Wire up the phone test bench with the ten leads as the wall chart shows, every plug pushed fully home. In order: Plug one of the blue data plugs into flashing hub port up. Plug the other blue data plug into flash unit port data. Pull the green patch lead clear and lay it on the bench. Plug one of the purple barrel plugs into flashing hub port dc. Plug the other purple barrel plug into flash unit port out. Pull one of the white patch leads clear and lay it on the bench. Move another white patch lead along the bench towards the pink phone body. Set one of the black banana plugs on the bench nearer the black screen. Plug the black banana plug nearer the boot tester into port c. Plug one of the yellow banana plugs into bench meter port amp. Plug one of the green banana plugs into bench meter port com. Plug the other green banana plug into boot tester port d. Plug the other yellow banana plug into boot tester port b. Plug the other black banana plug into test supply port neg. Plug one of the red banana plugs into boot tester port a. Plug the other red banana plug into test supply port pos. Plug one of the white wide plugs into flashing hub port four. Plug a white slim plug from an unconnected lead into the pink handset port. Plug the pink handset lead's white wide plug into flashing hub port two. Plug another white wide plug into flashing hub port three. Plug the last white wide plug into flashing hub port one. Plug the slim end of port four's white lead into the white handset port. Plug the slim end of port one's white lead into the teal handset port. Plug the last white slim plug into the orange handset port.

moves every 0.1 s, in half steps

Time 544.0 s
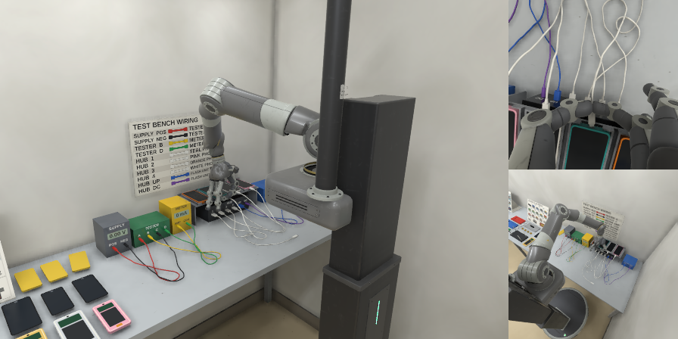C516 R472648632522598496436512424000t500487658i530594676m500507661r470602674e471526553

hold
R500500500498500499500
hold
R499502502498500499500
R498502501
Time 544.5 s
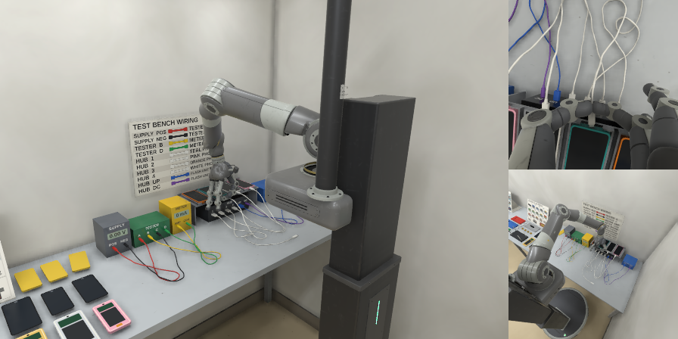C516 R472649632522597495436511424000t500487658i530594676m500507661r470602674e471527554

R497502503
R493500502
R487498501
R482498499
R484498500
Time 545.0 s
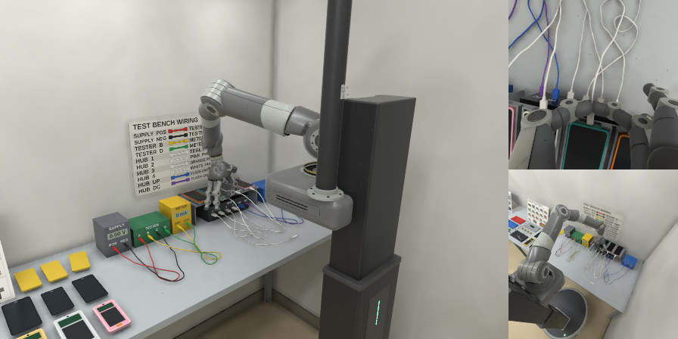C516 R471648632522597495436511424000t500487658i530594676m500506661r470602674e471528554

hold
hold
R488500505501496504500
R488502507504494507500
R488500507506494508500
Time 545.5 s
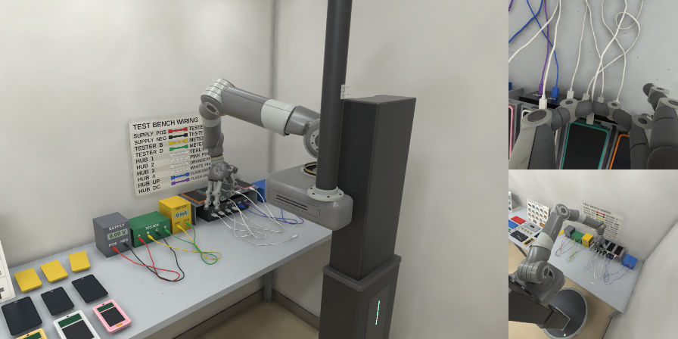C516 R470649632520598497437510423000t500487658i530594676m500506661r470602674e471527554

R486498505505494505500
R482496506
R480496507501498502500
R479498509t500511494m500485490
R477498510
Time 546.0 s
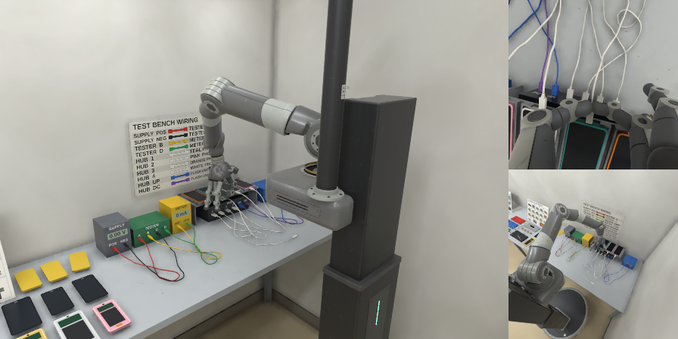C516 R470649632518598499438510422000t500487659i530594676m500506661r470602674e471526553

hold
hold
R485496502t500508494i500503499m500487491r500508495
R493496494t500499497i500515493m500499495e502484494
R494498492t500490498i500519490m500513498r500516489
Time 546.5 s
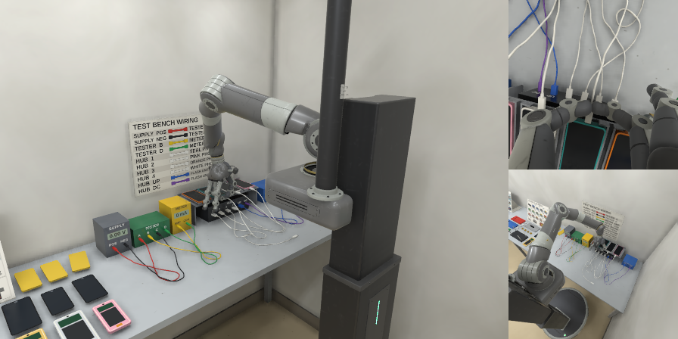C516 R470648632517598499438510422000t500486659i530600674m500506660r470605672e471524552

Rt500487501i500521487m500518500r500519485
R501500498t500487502i500515489m500517502r500515488
R505498497t500493500i500511491m500509501r500507494
R509486490m500503500r500503497
R516472479t500500499
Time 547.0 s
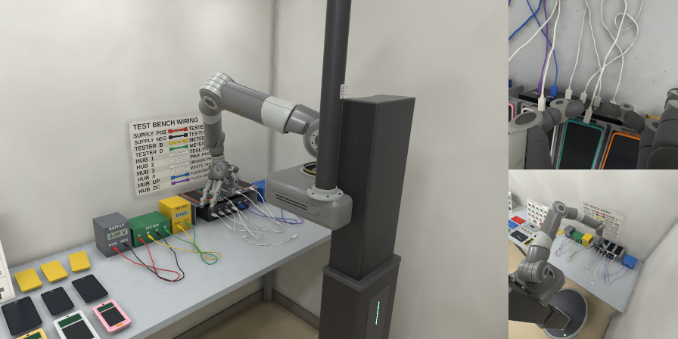C516 R470647630517598499439510422028t500473658i530624658m500524660r470623658e471522551

R534462465500502500500
R551460453500508500500
R564466444499524502500
R573474442499540504500
R576484447499550504500
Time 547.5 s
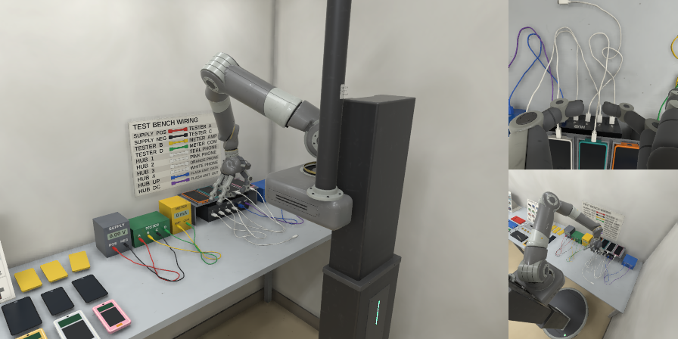C516 R487637615514599496422509438028t500473658i530624657m500524660r470624657e473507543

R577492450501554504500
R579500452501554504500
R580506455501554504500
R581514459501552504500
R580518461503552505500
